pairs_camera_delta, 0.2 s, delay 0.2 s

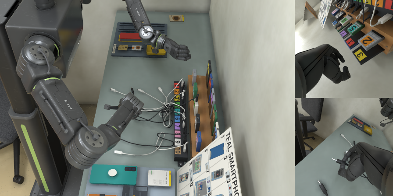R -110 72 1401, -27 67 69, 6 -70 71, 0, tips 15 29 90, 16 47 92, 6 38 54, -8 36 48, -18 35 44. L 184 -190 1487, 98 1 19, -13 -70 70, 6, tips 14 -26 90, 15 -53 92, 5 -37 62, -9 -34 55, -18 -32 50. Base. Camera 1109, 0 -71 -71

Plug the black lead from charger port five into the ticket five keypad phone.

R: position x=+47 y=-45 z=-1 rotation rx=-0.9 ry=+14.1 rz=-14.2 grip=+1 thumb thumb_x=+0 thumb_y=+3 thumb_z=-1 index index_x=+0 index_y=-3 index_z=-2 middle middle_x=+0 middle_y=+0 middle_z=+0 ring ring_x=+0 ring_y=+0 ring_z=+0 little little_x=+0 little_y=+0 little_z=+0 | L: position x=+0 y=+0 z=+0 grip=+1 thumb thumb_x=+0 thumb_y=+0 thumb_z=+0 index index_x=+0 index_y=+0 index_z=-1 middle middle_x=+0 middle_y=+0 middle_z=+0 ring ring_x=+0 ring_y=+0 ring_z=-1 little little_x=+1 little_y=+0 little_z=-1 | base forward=+0 left=+0 turn_left=+0.0
